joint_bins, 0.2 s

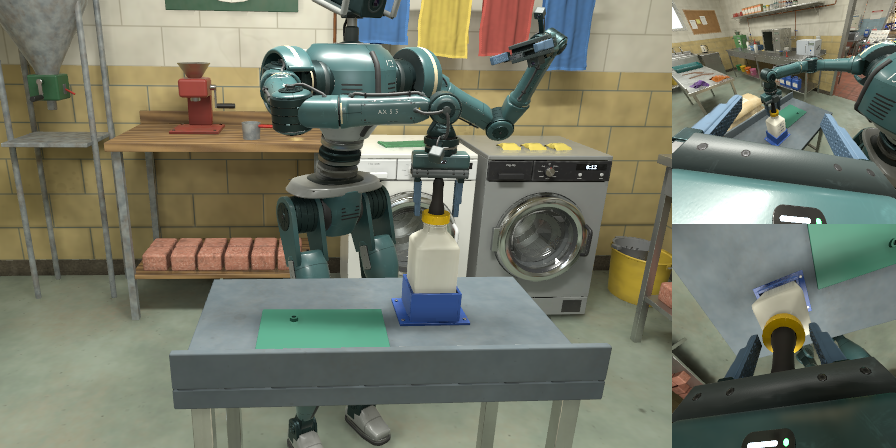R joints 83 26 -82 81 83 -93 -91, 528 -119 237, 0 0 -100, -59 -81 0, 67. L joints 27 57 22 112 -46 83 -47, 360 272 540, 22 -96 -14, -94 -17 -29, 110. Torso joints 466. Base. Camera 1321 -881 567, -79 52 -32, 54 84 1

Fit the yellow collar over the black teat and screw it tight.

129 128 125 127 129 131 44 156 125 127 130 129 127 128 127 255 131 128 128 128
